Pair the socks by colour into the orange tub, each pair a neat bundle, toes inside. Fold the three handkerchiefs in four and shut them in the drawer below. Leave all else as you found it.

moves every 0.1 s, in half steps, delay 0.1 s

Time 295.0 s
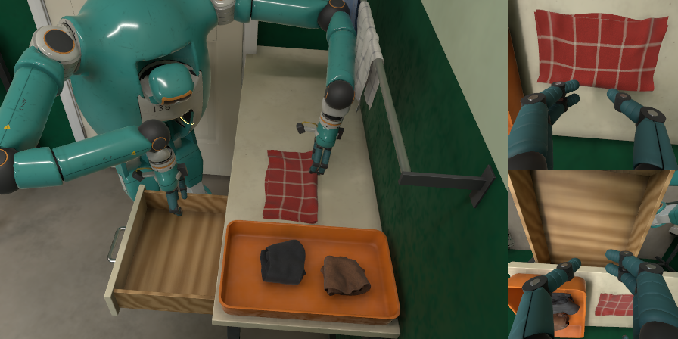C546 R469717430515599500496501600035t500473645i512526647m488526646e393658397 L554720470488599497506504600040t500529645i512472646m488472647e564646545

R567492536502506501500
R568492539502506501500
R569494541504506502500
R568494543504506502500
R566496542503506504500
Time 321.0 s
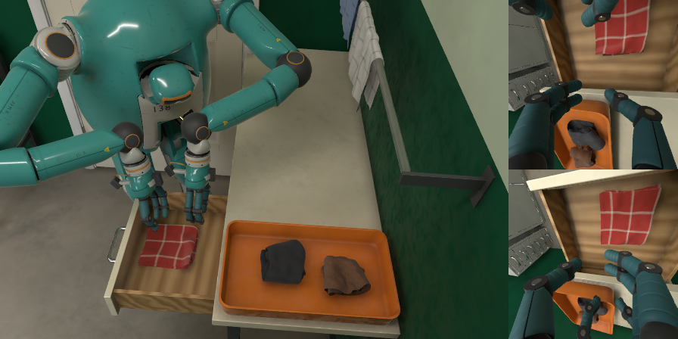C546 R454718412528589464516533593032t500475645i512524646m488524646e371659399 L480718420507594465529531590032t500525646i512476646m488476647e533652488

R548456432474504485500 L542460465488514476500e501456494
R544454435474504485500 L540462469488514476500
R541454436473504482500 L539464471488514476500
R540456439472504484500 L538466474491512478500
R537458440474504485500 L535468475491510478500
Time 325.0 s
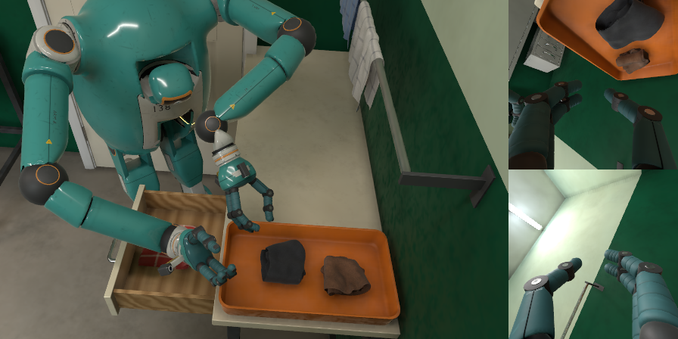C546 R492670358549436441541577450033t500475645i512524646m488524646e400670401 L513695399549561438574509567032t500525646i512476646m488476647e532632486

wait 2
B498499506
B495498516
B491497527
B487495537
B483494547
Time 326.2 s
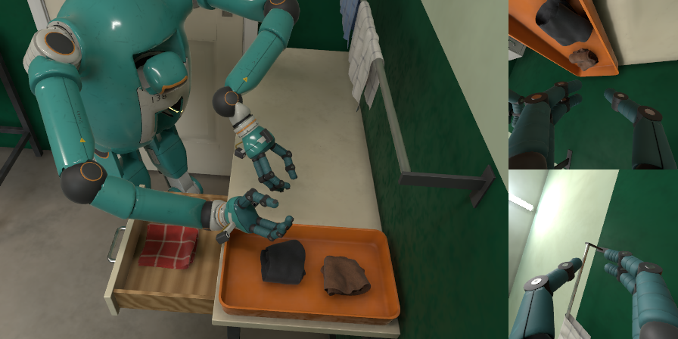C546 R525670392565436459555577466033t500475645i512524646m488524646e425670404 L532695437566561456549509587032t500525646i512476646m488476647e521632527

B474489577
B474489576
B475490574
B477491570
B479491564
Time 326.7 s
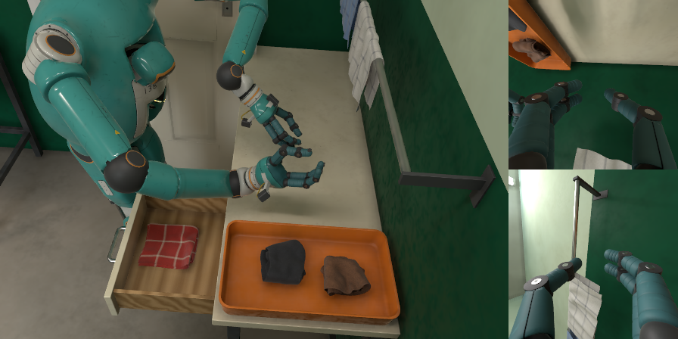C546 R544670431574436480562576483033t500475645i512524646m488524646e444670413 L537695476576561477522509597032t500525646i512476646m488476647e502632558

B481492557
B484494549
B487495540
B490496530
B493498519
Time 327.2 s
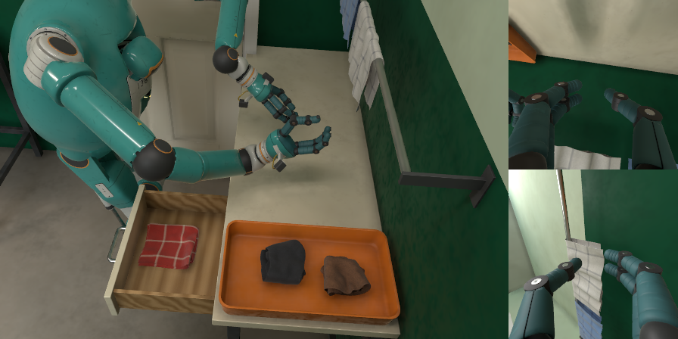C546 R550670456576436493564577494033t500475645i512524646m488524646e455670420 L535695499579561491504509599032t500525646i512476646m488476647e486632574

hold
hold
hold
hold
hold
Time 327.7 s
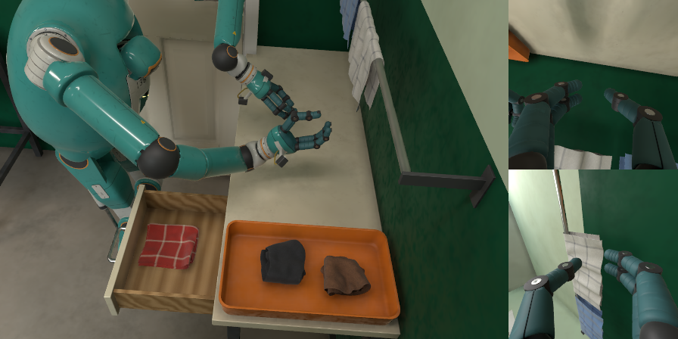C546 R550671458576436494564577495033t500475645i512524646m488524646e455670421 L535695500579561492503509600032t500525646i512476646m488476647e485632575

hold
E503494
E512471
E525440
E535413
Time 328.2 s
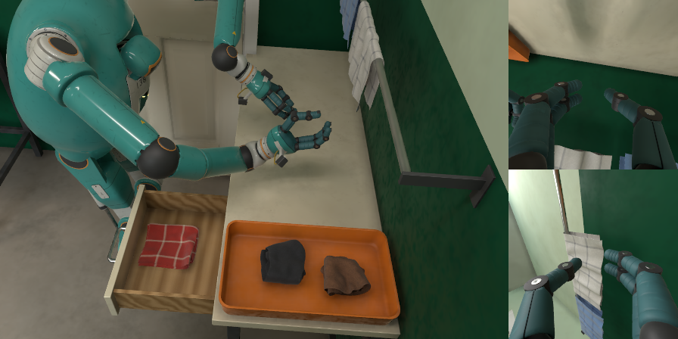C546 R550670458576436494564577495033t500475645i512524646m488524646e455670421 L535695500579561492503509600032t500525646i512476646m488476647e485632575

E539402
E535413
E523442
hold
hold
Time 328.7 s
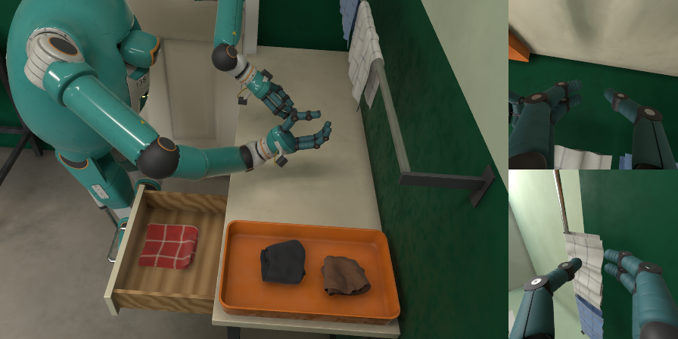C546 R550670458576436494564577495033t500475645i512524646m488524646e455670421 L535695500579561492503509600032t500525646i512476646m488476647e485632575

hold
hold
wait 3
Le503530510
Le506564520
Le502580522
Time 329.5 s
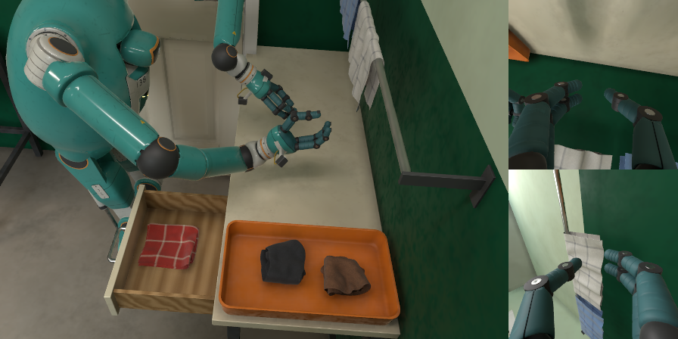C546 R550670458576436494564577495033t500475645i512524646m488524646e455670421 L535695500579561492503509600032t500525646i512476646m488476647e485639577

Le497582516
L502498500e493580511
Le488582505
Le484582501
Le478580496
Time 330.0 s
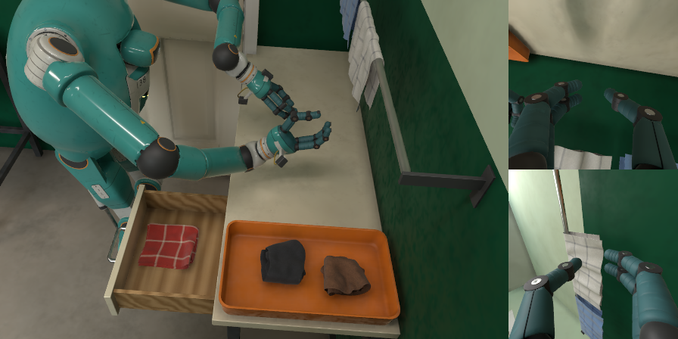C546 R550670458576436494564577495033t500475645i512524646m488524646e455670421 L535695500578562492503509600032t500525646i512476646m488476647e483661580

L500500502e473578490
Le471574485
Le466572479
L502502500e468560479
Le483530487
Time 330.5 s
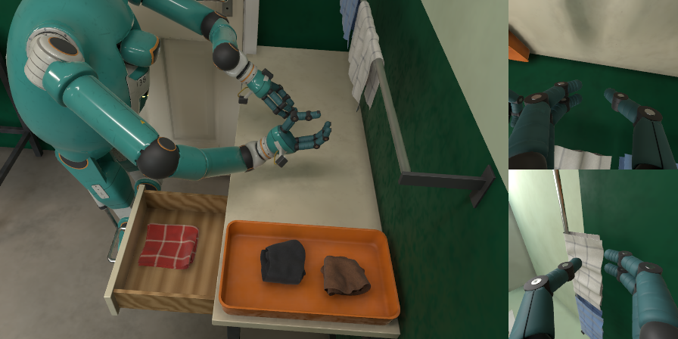C546 R550670458576436494564577495033t500475645i512524646m488524646e455670421 L535695500578562492503509600032t500525646i512476646m488476647e475680575

hold
hold
hold
L502496502506498495500
R502500500 L506494503513498491500
